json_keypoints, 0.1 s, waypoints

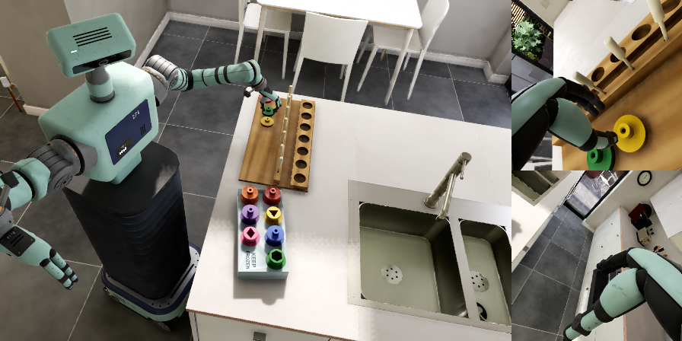R 312 -464 503, 0 0 -100, 100 0 0, 81, tips 13 -10 103, 18 89 104, 3 90 105. L 297 564 88, 0 0 -100, -91 -40 0, 33, tips 13 -16 105, 20 -62 105, 6 -62 105. Base. Camera 728 -578 1160, -24 59 -77, 89 46 8
{"right": {"points": [311.5, -464.6, 623.5, 261.7, -464.4, 503.2, 362.3, -464.3, 503.7], "thumb": [12.6, -10.3, 103.3], "index": [17.8, 89.0, 104.3], "middle": [3.4, 89.6, 105.3]}, "left": {"points": [296.6, 563.9, 207.7, 272.9, 553.2, 87.6, 321.3, 574.6, 87.8], "thumb": [12.9, -16.3, 104.7], "index": [20.0, -61.9, 104.9], "middle": [5.6, -61.8, 105.3]}, "base": [0.0, 0.0, 0.000]}

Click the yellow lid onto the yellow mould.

{"right": {"points": [312.7, -465.4, 623.0, 262.3, -465.3, 503.0, 362.9, -465.2, 503.0]}, "left": {"points": [295.8, 565.4, 197.0, 272.9, 555.0, 76.8, 320.5, 576.5, 77.2], "thumb": [12.2, -16.5, 103.8], "index": [20.0, -61.9, 104.8], "middle": [5.6, -61.9, 105.3]}, "base": [0.7, 0.1, -0.001]}
